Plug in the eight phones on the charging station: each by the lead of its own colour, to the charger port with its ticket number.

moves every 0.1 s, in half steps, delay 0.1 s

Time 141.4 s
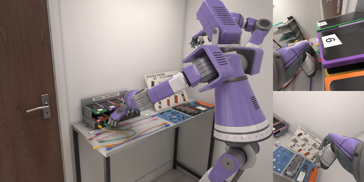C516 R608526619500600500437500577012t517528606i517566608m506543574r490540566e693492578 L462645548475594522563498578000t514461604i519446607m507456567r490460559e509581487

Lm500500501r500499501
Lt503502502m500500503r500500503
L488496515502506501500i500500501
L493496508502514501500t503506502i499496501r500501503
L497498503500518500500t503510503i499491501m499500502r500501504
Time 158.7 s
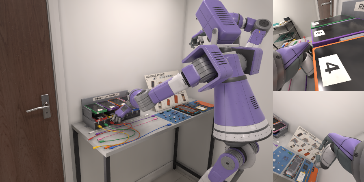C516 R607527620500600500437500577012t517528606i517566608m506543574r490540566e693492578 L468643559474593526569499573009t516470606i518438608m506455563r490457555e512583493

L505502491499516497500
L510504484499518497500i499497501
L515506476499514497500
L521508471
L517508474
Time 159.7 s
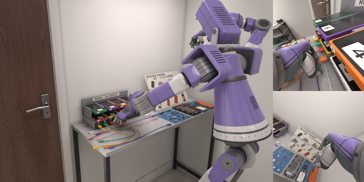C516 R607527620500600500437500577012t517528606i517566608m506543574r490540566e693492578 L473645553479594528577498564009t517469606i518436608m506456570r490459561e510584483

L499500502m500501505
Li501505500
L497500503t500498500i500504500
hold
Lt500498500
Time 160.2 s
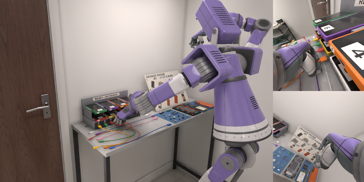C516 R607527620500600500437500577012t517528606i517566608m506543574r490540566e693492578 L473645553479594527577498564001t517465607i518442608m506457574r490460566e510584483

L499500504t500502499i500501499
L495500507500496500500t501498498i501505498m500500499r500499499
L493500508500490500500t501500500i500501500m499500500r500500501
L492500510500486500500t500498499i500503499r499500500
L489498513500484500500t501492496i501507496m500500497r500500498
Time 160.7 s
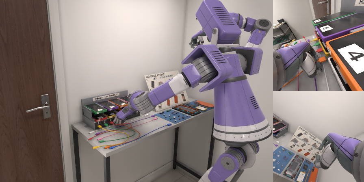C516 R607527619500600500437500577012t517528606i517566608m506543574r490540566e693492578 L472645554478594526573498568000t517465606i519444608m506457574r490460566e511584487

L488498517500484500500t503488494i503512493r500500497
L486498521502486501500t503490495i502510494m500500497r500500497
L486498523502490501500t504494498i502509496m500500497r500500497
L486498521500494500500t503498500i501505498m500500497r500500497
Lt503500502i501504500m500500497r500500497
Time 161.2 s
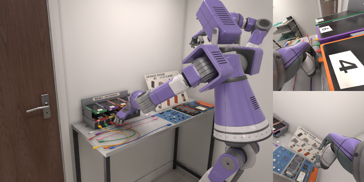C516 R607526619500600500437500577012t517528606i517566608m506543574r490540566e693492578 L471645555475594523564498577000t515458602i520447605m506457570r490460561e513585492

L485496518502500501500t503501502i500503500m500500497r500499497
L485496518t503502502i500502500m500500497
Li500502500m500499498r500499499
L488498515500506500500t503503502i500501500
L492498510500514500500t503507504i499495501m500500502r500500503e491490490
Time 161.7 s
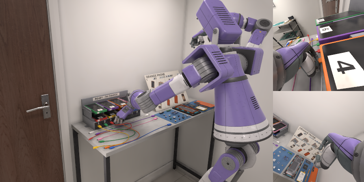C516 R607526619500600500437500577012t517528606i517566608m506543574r490540566e693492578 L471645555475594523563498577000t515459603i519447606m506456565r490459558e513585492

L497498503500518500500t502511503i498489501m500501508r500501506
L501498498500518500500t502512503i498488501r500502507
L499498496500512500500t502512503i498489501r500501505
L503500497499506497500t501505500m500500502
Lt500501500i500499500
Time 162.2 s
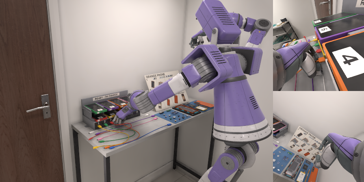C516 R607527620500600500437500577012t517528606i517566608m506543574r490540566e693492578 L471645555477594526573499569012t517473607i517434608m506457573r490460566e510584487

L501500498t500499499
Li500501500m500499501
L503490497500502500500
L509470493500504500500
L517462487500512500500
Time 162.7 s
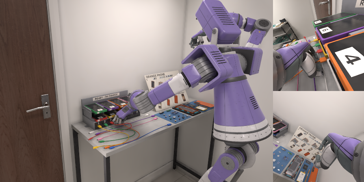C516 R607527620500600500437500577012t517528606i517566608m506543574r490540566e693492578 L473640553478594527575498567012t518472606i517433608m506456574r490460566e509583485

L528468486500524500500
L536476487500532500500
L538482488500534500500
L539486490500534500500e490480456
L545488492500536500500
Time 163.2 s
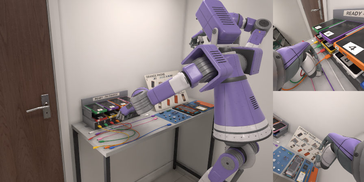C516 R607527619500600500437500577012t517528606i517566608m506543574r490540566e693492578 L482635550486594531590499544012t518472606i517433608m506456574r490460566e506579473

L550490496501536498500
L554494496501536498500
L556496496500536500500
L559496499500534500500
L561498502500534500500
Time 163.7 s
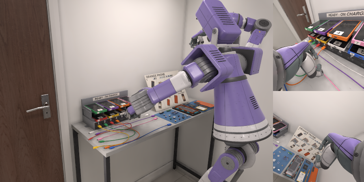C516 R607527619500600500437500577012t517528606i517566608m506543574r490540566e693492578 L498633549497594534599499512012t518472606i517433608m506456574r490460566e506576464

L561498500500536500500
L563498501500536500500e497488484
L563498501501536498500
L559498501501534498500
L559498499498534499500
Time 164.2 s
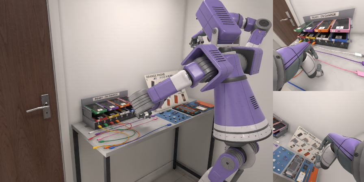C516 R607527620500600500437500577012t517528606i517566608m506543574r490540566e693491578 L517633549510594533597499475012t518472606i517433608m506456574r490460566e506574460

L561498500500536500500
L561498500500536500500
L561498500500536500500
L561498502501536498500
L563500503501536498500
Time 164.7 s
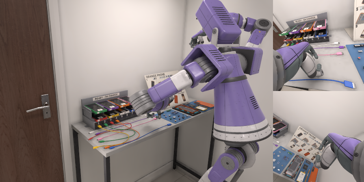C516 R607527619500600500437500577012t517528606i517566608m506543574r490540566e693492578 L532632549519594528585499447012t518472606i517433608m506456574r490460566e506574458

L560502504500536500500
L556508504500536500500e498502512
L551516507500534500500e497502514
L541528510501534498500
L529538514501532498500
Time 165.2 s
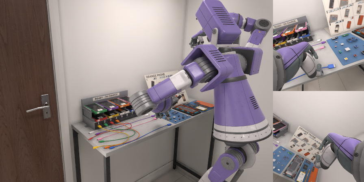C516 R607527619500600500437500577012t517528606i517566608m506543574r490540566e694492578 L547636550527594521563499423012t518472606i517433608m506456574r490460566e506576460

L519540511500526500500
L511532510500518500500
L504520506500510500500
hold
hold
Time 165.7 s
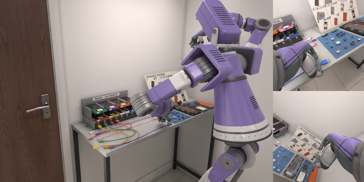C516 R607527619500600500437500577012t517528606i517566608m506543574r490540566e693492578 L550643552530594516551499414012t518472606i517433608m506456574r490460566e507578463

hold
L514510509
L524520517499498497500
L519524513
L509524505
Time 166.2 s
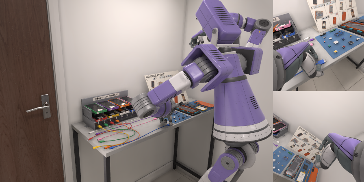C516 R607527620500600500437500577012t517528606i517566608m506543574r490540566e693492578 L554646555531594516552498414012t518472606i517433608m506456574r490460566e509582466

hold
L500504500
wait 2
Lt500496500i501505500
L500502500
Lt500496500
